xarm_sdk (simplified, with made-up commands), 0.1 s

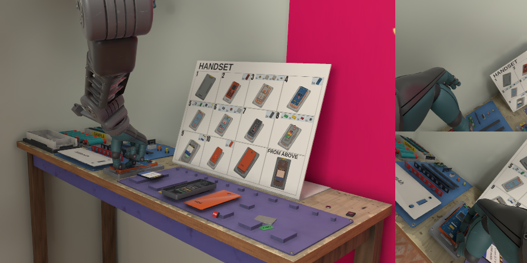R 219 -147 10, 1 10 -99, 97 24 3, 0, tips 18 36 107, 19 55 108, 6 45 63, -10 43 56. L 340 -21 445, 0 0 -100, -100 0 0, 96, tips 15 12 123, 21 -106 124, 4 -106 125, -13 -107 122. Base. Camera -343 -997 296, 68 71 -18, 73 -69 2
right.set_servo_cartesian([219.5, -147.5, 9.6, 178.1, -5.6, 104.0])
right.set_gripper_position(0)
right.move_thumb(18.4, 35.6, 106.6)
right.move_index(19.1, 55.0, 108.2)
right.move_middle(6.4, 45.1, 62.6)
right.move_ring(-9.9, 42.6, 55.7)
left.set_servo_cartesian([339.7, -20.8, 445.5, 180.0, 0.0, -90.0])
left.set_gripper_position(850)
left.move_thumb(15.1, 12.0, 123.1)
left.move_index(21.1, -105.7, 124.2)
left.move_middle(4.0, -106.3, 125.3)
left.move_ring(-12.5, -106.9, 121.6)
base.move(0.0, 0.0, 0.0)

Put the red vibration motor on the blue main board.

right.set_servo_cartesian([219.4, -147.4, 9.5, 178.1, -5.6, 104.0])
right.move_thumb(18.4, 35.6, 106.1)
right.move_index(19.0, 55.0, 107.7)
right.move_middle(6.4, 45.2, 62.6)
right.move_ring(-9.8, 42.2, 56.0)
left.set_servo_cartesian([340.0, -20.8, 445.4, 180.0, 0.1, -90.0])
base.move(-0.1, 0.0, 0.0)
